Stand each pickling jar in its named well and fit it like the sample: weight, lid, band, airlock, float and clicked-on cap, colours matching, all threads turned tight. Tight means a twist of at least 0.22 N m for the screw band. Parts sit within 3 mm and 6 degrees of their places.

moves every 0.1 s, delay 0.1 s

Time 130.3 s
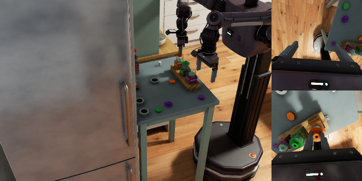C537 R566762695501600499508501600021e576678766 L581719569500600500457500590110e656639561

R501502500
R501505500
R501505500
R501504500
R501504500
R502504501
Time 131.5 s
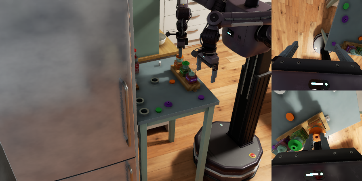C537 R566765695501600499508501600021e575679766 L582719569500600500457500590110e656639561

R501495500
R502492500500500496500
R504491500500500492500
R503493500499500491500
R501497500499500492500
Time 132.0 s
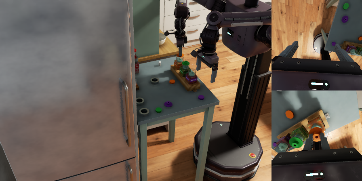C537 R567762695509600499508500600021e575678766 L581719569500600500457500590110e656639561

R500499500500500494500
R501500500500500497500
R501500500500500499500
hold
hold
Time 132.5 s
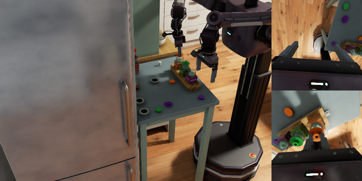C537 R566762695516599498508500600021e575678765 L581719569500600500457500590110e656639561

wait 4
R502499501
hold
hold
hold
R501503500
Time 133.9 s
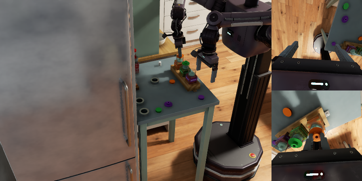C537 R567764695516599499508500600021e575679765 L581719569500600500457500590110e656639561

R499500500500500505500
R500501500501500508500
R502501500501500510500
R503501500501500510500
R502501500500500507500
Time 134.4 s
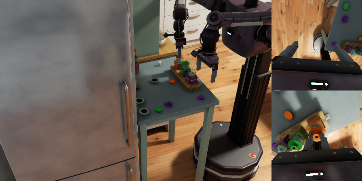C537 R566765695506600499508500600021e575679766 L581719569500600500457500590110e656639561

R503500500
hold
hold
R501500500
hold
hold
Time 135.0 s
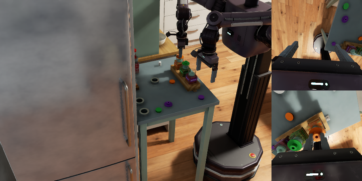C537 R567765695501600500508500600021e575679766 L581719569500600500457500590110e656639561

R501500500500500500516
hold
hold
hold
hold
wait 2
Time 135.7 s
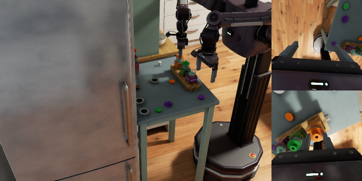C537 R567766695501600500508500600037e575679766 L581719569500600500457500590110e656639561

hold
R502490500
R501482499e501491499
R500482495
R499486490
R495491480
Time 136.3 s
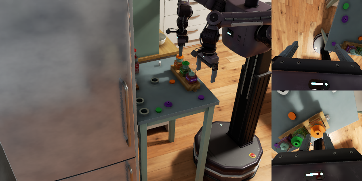C537 R566759694500600499508501600037e576677766 L582719569500600500457500590110e656639561

R492497468e478478465
R489505456e473475450
R486512448e471484441
R486518445e474493438
R486520445e479501438
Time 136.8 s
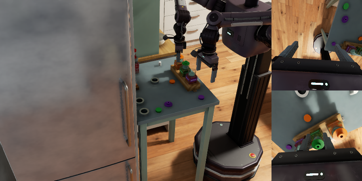C537 R560762672501600500508500600037e564667745 L581719569500600500457500590110e656639561

R486521447e483510442
R486521447e487517444
R486521447
R485521446
R485521446
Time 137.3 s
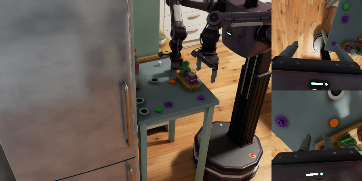C537 R552774643501600500508500600037e555672713 L581719569500600500457500590110e657639561

R485521446
R485521447
R486521450
R488519459
R491516471
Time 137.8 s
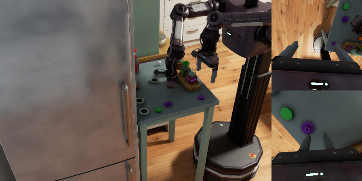C537 R544785613501600500508500600037e561683682 L582719569500600500457500590110e657639560

R495510485
R498505497
R498502502
hold
hold
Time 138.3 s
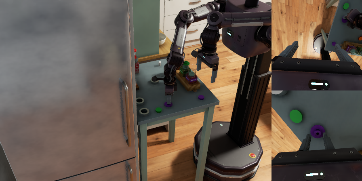C537 R541790607501600500508500600037e566689672 L582719569500600500457500590110e657639561

R501499501
hold
hold
hold
hold
R501499503
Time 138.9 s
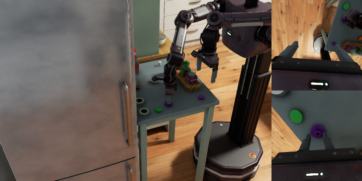C537 R541790607501600500508500600037e566689671 L582719569500600500457500590110e657639561

R501499504
hold
hold
R501503503
R500508503
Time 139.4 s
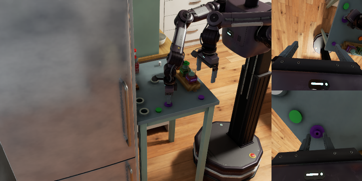C537 R541790607501600500508500600037e566689672 L582719569500600500457500590110e657639560

R500510503
R501510502
R501507502
R501504502
hold
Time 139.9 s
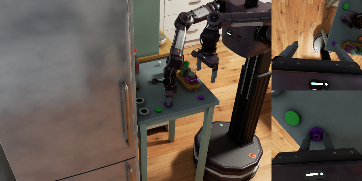C537 R541795608501600500508500600037e566692671 L582719569500600500457500590110e657639560

hold
hold
R501499502500500500463
hold
hold
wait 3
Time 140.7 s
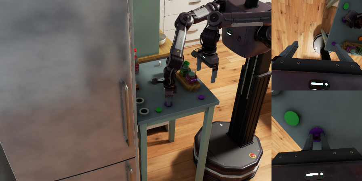C537 R541795608501600500508500600021e566693671 L582719569500600500457500590110e657639560

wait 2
R501495502
R502488502500499501500
R505480506500497500500
R510472513500495500500
R517467522500492500500e488470524
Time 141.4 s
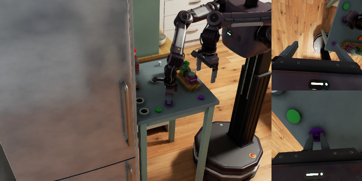C537 R542791608500600500506500600020e565689673 L582719569500600500457500590110e657639560

R525465531500487500500
R532467538500484499500
R535470542501482499500
R536472543501481499500
R536473543501480499500
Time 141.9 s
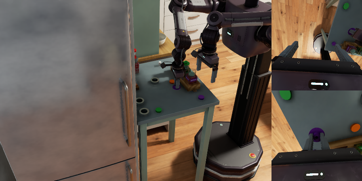C537 R556773625500600500481500598020e558672693 L582719569500600500457500590110e657639560

R537474543500481499500e501478537
R537476544500484499500
R535482541501487499500
R529491534501491499500
R520498524
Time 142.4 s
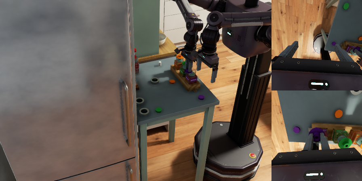C537 R575760647500600500452500587020e559662714 L582719569500600500457500590110e657639560

R510503512
R504505504501499500500
R503505502
R502503502500500500500
R502502502
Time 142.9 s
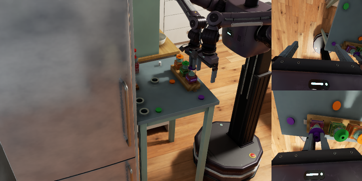C537 R581761654501600501448500585020e558662718 L581719569500600500457500590110e656639561

hold
hold
hold
hold
hold
hold
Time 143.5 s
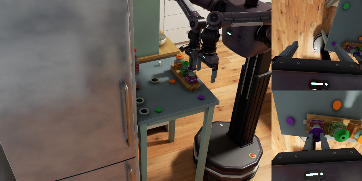C537 R581762654501600501448500585020e558663718 L581719569500600500457500590110e656639561

R501500499
hold
hold
hold
R501502501
R501505501
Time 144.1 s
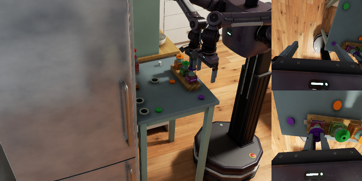C537 R581762654501600501448500585020e558663717 L581719569500600500457500590110e656639561

R501505501
R501505501
R500505501
R500504501
hold
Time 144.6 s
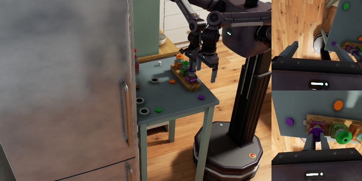C537 R581765654501600501448500585020e558665716 L581719569500600500457500590110e656639561

hold
R501500501500500500540
R501500501500500500540
R501500501500500500540
R501500501500500500540
R501500501500500500540
R501500501500500500536
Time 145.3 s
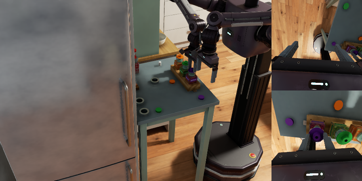C537 R581766654501600500448500585046e557665716 L581719569500600500457500590110e656639560

hold
hold
hold
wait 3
R501492501
R500486501e504490503
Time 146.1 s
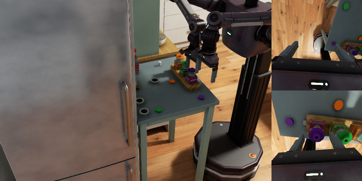C537 R581766654501600501448500585074e557665716 L581719569500600500457500590110e656639560

R499488501
R496494500500501501500
R488499499500503500500
R477503497500505500500
R462512495500510500500
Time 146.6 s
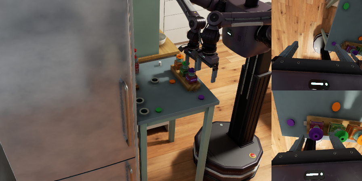C537 R578761653501600501450500586074e559662718 L582719569500600500457500590110e656639561

R450520495500515500500
R446525498499518501500
R447526504499520501500e495516500
R449526512500520501500
R450525519500520501500
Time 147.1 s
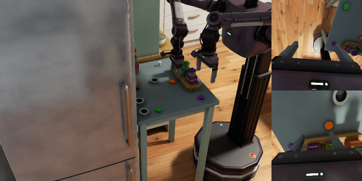C537 R552772652501600500476500597074e556670719 L581719569500600500457500590110e657639560

R452526526500519501500
R455525529499516501500
R464522525499510501500
R475518518500505501500
R488511509e498513497
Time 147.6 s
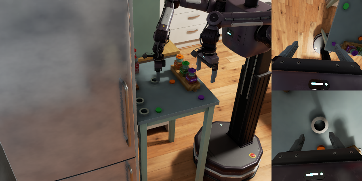C537 R528785664501600500506500600074e555679724 L581719569500600500457500590110e657639560

R497504502e499510499
R500501500
R501500500500500500500
hold
hold
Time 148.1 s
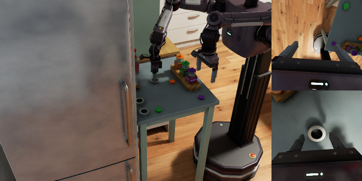C537 R523790667500600500508500600074e554683724 L582719569500600500457500590110e657639560

R501505501
R502510501
R502513501
R501512500
R501508500
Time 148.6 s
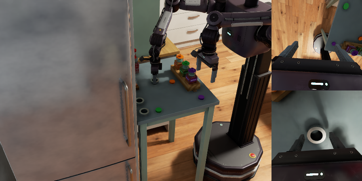C537 R523794667500600500508500600074e554685723 L581719569500600500457500590110e657639560

R501504500
hold
hold
hold
R501499501500500500460
R501499501500500500460
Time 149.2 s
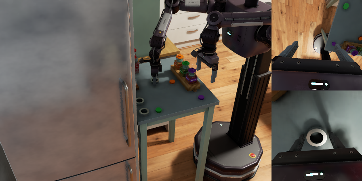C537 R523796667500600500508500600074e554686722 L581719569500600500457500590110e657639560

R501499501500500500460
R501499500500500500460
R501500500500500500460
R501500500500500500490
R502494501500498500490
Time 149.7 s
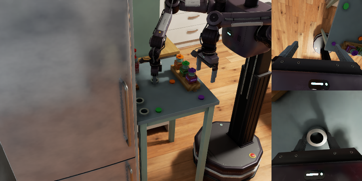C537 R523796667500600500508500600057e554686722 L581719569500600500457500590110e657639560

R502485501500495500490
R504476502500489499500
R508468504500480498500
R514465508500471497500e504484513
R518466511501464497500
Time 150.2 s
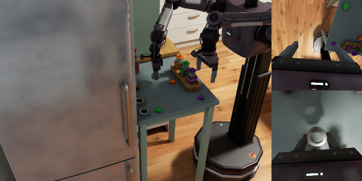C537 R525785668502600500484500599057e555680725 L581719569500600500457500590110e657639560

R521469513502460497500
R524473514502458496500
R525477515503458496500
R525480516504457497500
R526481517504457498500
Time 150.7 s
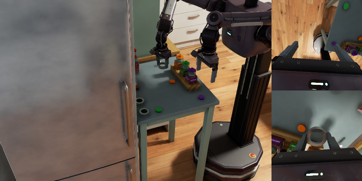C537 R537770676506600508420500560057e558670733 L581719569500600500457500590110e657639561

R526482517504457498500e508481506
R527483518504457499500e509481506
R528483518504457500500e511479507
R530483519504458500500e513481511
R533483521504460501500e514486516
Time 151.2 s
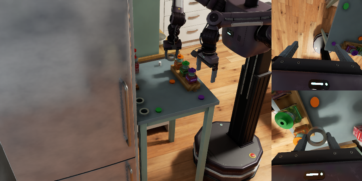C537 R552761685496599516402500482057e564660738 L581719569500600500457500590110e657639560

R534487521503466501500e513492518
R530493518502476500500
R521499513502487500500
R511503507
R505504502
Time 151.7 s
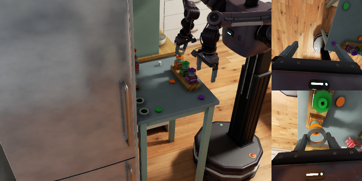C537 R566757694487598517420500439057e570656747 L582719569500600500457500590110e656639560

R503504500
R502503500
R502502501
hold
hold
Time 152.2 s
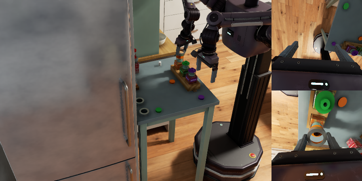C537 R567759694487598518420501440057e569657747 L581719569500600500457500590110e656639560

hold
hold
hold
R501504500
R501508500
R501510501
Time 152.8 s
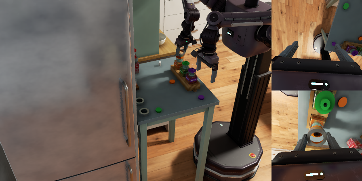C537 R567760694487598518420500440057e569657746 L581719569500600500457500590110e656639560

R501510501
R501509500
R501506500
R500504502
R498502505
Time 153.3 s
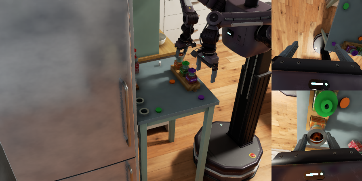C537 R567765695487598518420501440057e567659744 L581719569500600500457500590110e656639560

R498501505497500498500
R499501502494500496500
R500502501493500495500
R500502502493499495500
R500502501492499495500e512520524
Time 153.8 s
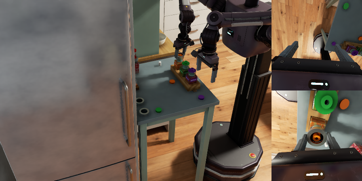C537 R566766696494599509420501440057e570664754 L582719569500600500457500590110e656639560

R501501500493500495500
R502501499496501497500e504515510
hold
R502500499
hold
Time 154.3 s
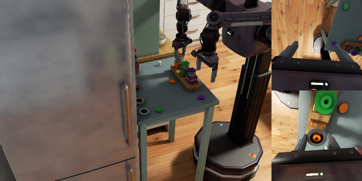C537 R566767696500600501420500440057e575672763 L581719569500600500457500590110e656639561

hold
hold
R501501501
R501503500500502500500e497507499
R501502500500513500500e498510502
R502500500499527499500
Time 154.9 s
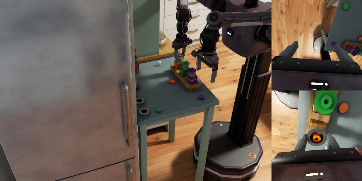C537 R566768696499600501420500441057e574673763 L581719569500600500457500590110e656639561

R501500500499541500500
R501500500500551500500
R501500500500554500500e498501498
R501500500500555500500
R501500500500555500500
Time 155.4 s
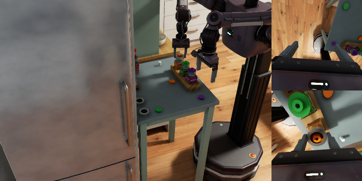C537 R566768696500600500401500514057e575676764 L581719569500600500457500590110e656639561

R501500500500555500500e499500499
R501500500500555501500
R501500500500555501500
R500500500500555500500e499500500
R500500500500555500500
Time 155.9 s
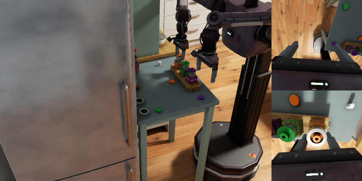C537 R566768696500600500453500588057e575678765 L581719569500600500457500590110e656639561

R501500500500555501500
R501500500500555501500e499500500
R500500500500555500500
R500500500500555500500
R501500501500555501500
